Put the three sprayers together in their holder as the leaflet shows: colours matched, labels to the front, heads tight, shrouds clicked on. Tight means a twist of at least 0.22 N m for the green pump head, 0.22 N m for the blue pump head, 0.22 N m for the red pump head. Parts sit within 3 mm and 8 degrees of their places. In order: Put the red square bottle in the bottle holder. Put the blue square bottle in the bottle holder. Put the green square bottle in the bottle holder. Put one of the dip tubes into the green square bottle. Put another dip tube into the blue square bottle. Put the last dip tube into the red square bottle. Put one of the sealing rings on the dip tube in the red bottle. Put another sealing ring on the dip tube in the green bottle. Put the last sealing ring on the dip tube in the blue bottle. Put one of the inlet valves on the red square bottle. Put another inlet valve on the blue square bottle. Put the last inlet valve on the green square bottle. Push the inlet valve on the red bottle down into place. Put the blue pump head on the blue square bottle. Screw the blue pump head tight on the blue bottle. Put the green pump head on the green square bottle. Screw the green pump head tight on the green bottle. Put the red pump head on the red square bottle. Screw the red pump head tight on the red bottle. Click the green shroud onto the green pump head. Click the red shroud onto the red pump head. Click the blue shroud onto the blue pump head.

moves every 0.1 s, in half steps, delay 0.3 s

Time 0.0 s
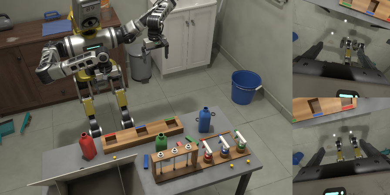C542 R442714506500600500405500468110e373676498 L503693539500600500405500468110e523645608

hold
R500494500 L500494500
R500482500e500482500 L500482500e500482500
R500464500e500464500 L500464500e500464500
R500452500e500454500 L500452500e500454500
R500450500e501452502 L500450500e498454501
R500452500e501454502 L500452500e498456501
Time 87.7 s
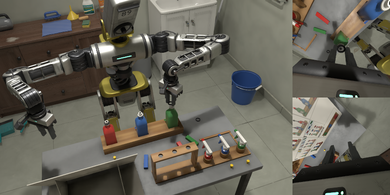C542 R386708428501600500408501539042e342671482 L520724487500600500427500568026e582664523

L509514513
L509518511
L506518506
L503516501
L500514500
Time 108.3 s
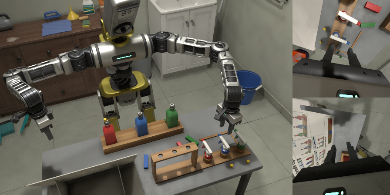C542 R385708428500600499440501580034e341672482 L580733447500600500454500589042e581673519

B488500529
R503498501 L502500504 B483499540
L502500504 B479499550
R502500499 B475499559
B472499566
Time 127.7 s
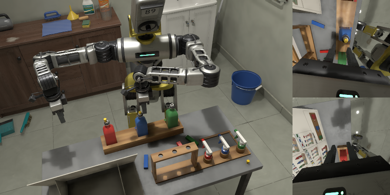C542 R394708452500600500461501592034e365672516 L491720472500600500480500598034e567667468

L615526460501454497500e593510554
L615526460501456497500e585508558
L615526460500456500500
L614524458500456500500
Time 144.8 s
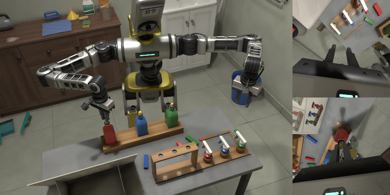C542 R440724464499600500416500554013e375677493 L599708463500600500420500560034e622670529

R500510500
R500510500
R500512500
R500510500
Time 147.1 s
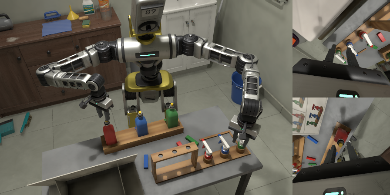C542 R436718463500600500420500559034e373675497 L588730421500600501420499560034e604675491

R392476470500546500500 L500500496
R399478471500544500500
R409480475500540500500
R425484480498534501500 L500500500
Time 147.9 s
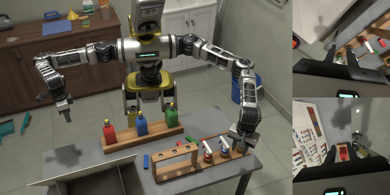C542 R397708453501600500466500594034e365672515 L587732416500600500420500560034e601676487

hold
hold
hold
R500500500500502500500
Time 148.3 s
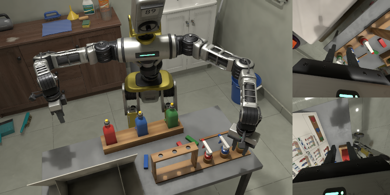C542 R394708452501600500470500595034e365672515 L587732416500600500420500560034e601676487

hold
B500500504
B499500511
B498500520
B497500528
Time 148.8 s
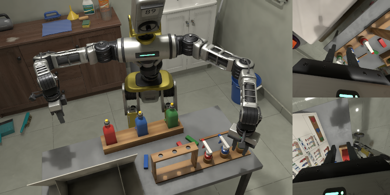C542 R395708451501600500470500595034e365672515 L588732417500600500420500560034e601676488

R503500501 B496500535
L503500501 B495500542
R502500499 B494500550
B494500556
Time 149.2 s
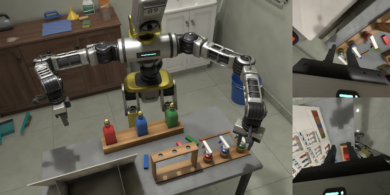C542 R404708444501600500462500592034e368672506 L600732428500600500415500552034e605676498

B494499562
R500500500500498500500 B493499567
L501500502 B492499572
B492500576
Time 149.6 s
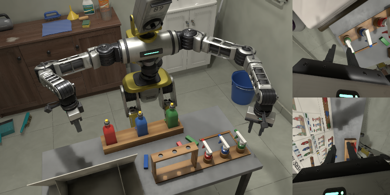C542 R423708433501600500446500584034e377672489 L619732451500600500407500537034e612676519

R503498501 B492500579
R502500499 B491499582
B491499583
B491499584
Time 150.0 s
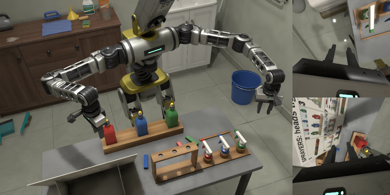C542 R452708424501600501428500569034e393672468 L638733486500600500401500515034e615676551

B491500584
B491500584
B491499582
B491499580
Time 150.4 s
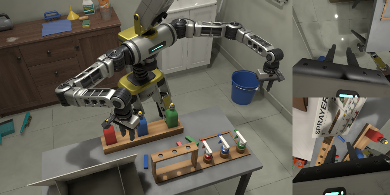C542 R483708422501600501413500549034e415672450 L648733529500600500401500490034e610676585

B492499577
B493500573
B493500568
B493500563
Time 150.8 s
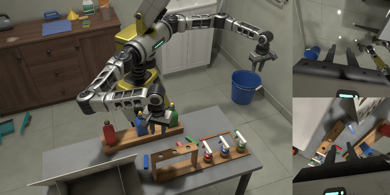C542 R513708427500600501404500527034e441672438 L648732569500600500406500466034e598676616

B493499558
L499500498 B494499551
B495500544
R499500498 B497500537
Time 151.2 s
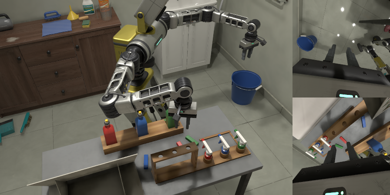C542 R532708435500600501401500511034e463672433 L642732598500600500413500451034e583676638

B497500530
R499500498 L501500497 B498500521
R497500499 B499500513
R497500499500502500500 L501500497 B499500505
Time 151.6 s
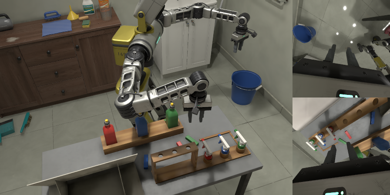C542 R546708442500600501400500498034e476672432 L635733617500600500419500441034e572676650

B494500493
B484500478
L499496498 B472501464
R495498498 L496496497 B462502451
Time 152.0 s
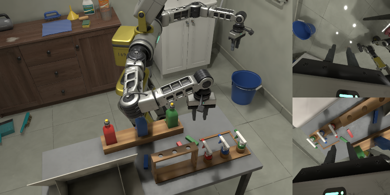C542 R546708443500600501400500498034e477672432 L634733618500600500420500440034e570676651

R495498498 B455502440
L499500498 B449503432
B446504427
B445504426
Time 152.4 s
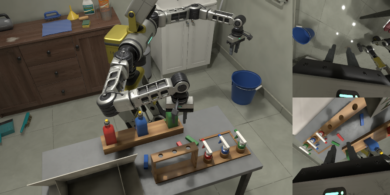C542 R508708439500600501401500515034e444672438 L624733597500600500411500454034e567676642

L501500502 B447503429
B452503436
B459503445
B468502456
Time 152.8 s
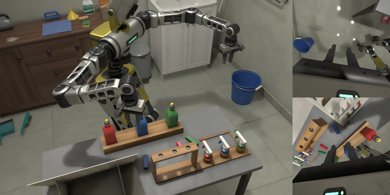C542 R464707442501600501406500533034e396672457 L608732576500600500404500472034e559676629

L503502501 B478501470
R504502498 L503502501 B490500485
R506502499 L502502504 B501500492
B511499485
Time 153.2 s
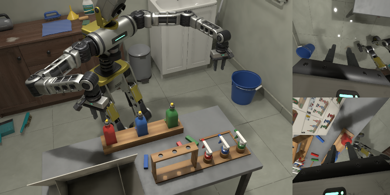C542 R433707450501600500411501546034e368672474 L595732563500600500401500485034e554676622

L501502497 B520499471
R496502497 B528499456
B534498444
L501502497 B540497435
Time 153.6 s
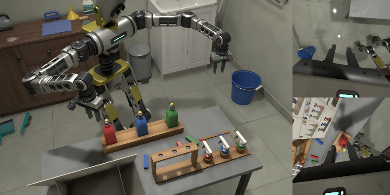C542 R429708447501600500414500552034e366672474 L596732549500600500400500492034e558676614

R497500499 B544497429
B546497426
B546497426
L500498500 B544497429
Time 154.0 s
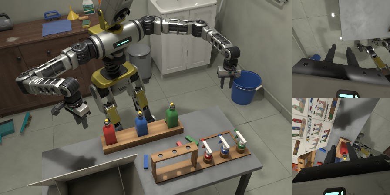C542 R415708438501600500424500565034e357672477 L598733510500600500400500509034e571676577

B540498435
R500500500 B535498444
B528499455
L502500504 B520499468
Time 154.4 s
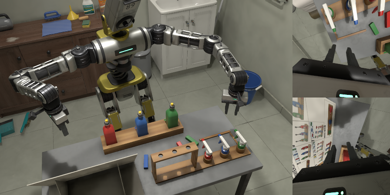C542 R394708431501600500442500581034e347672481 L589733458500600500405500532034e579676534

R501500502 B511500482
R503498501
L502498504
hold
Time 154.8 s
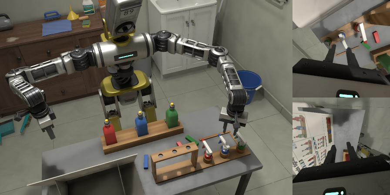C542 R387708429501600500448500586034e343672484 L583733441500600500408500539034e579676513

hold
hold
L500504500500514500500
L500508500500530500505
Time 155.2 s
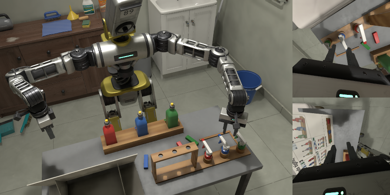C542 R387707429501600500448500586034e344672484 L583732441500600500408500539034e579676513

L500512500499550498500
L499516498499568498500
L497520499499582498500
L497522499499588498500
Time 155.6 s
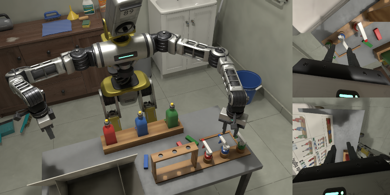C542 R387707429501600500448500586034e344672484 L583734441500600500418500558039e579677513

L499522498499590498500e500502500
L499522498501590497503
L499522498501590497500
L497522499499592498500
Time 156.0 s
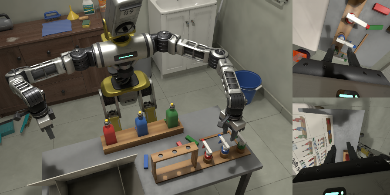C542 R387707429501600500448500586034e344672484 L583738441501600499468502595039e579678514

L499522498499590498500
L499520498501586497503
L499518498501576497500
L497514499501562497500e500496500
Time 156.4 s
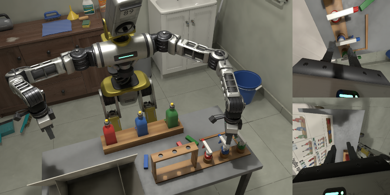C542 R387707429501600500448500586034e344672484 L583744441502600498541501591045e579680514

L498508501499542498500e502498499
L500504500500526500500
L501504502500514500500
L499502498500508500500
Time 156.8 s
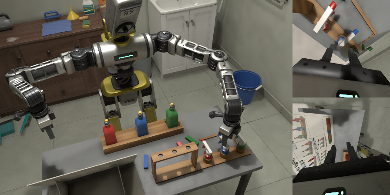C542 R387707429501600500448500586034e344672484 L582746440502600497572500569045e579681513

hold
L500500500
hold
hold
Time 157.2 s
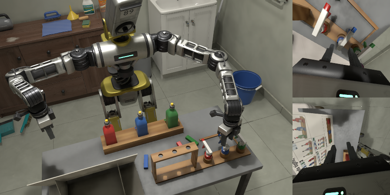C542 R387707429501600500448500586034e344672484 L583747440502600497577500563045e579681513

hold
L501518502500498500500
L501534502
L501538502
L500530500
L500516500
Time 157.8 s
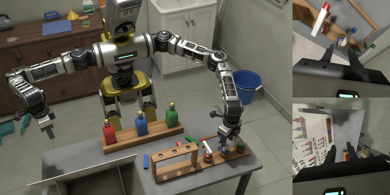C542 R387707429501600500448500586034e344672484 L583751441502600498577500564045e578683513

hold
hold
L500500500500500500464
hold
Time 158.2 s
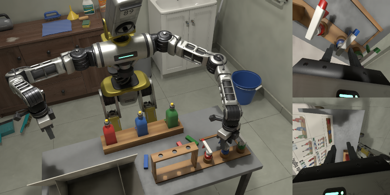C542 R387707429501600500448500586034e344672484 L583754441502600498577500564045e578685513

hold
hold
hold
L500500500500500500495
hold
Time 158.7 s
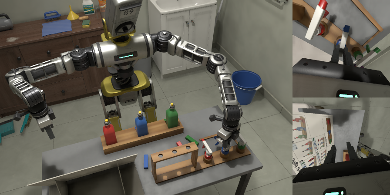C542 R387707429501600500448500586034e344672484 L583754441502600498577500564013e578685513

hold
L500482500
L500464500
L500450500
L496444502500498500500
L478436505500492500500e509470509
L455434513500482500500e511468512
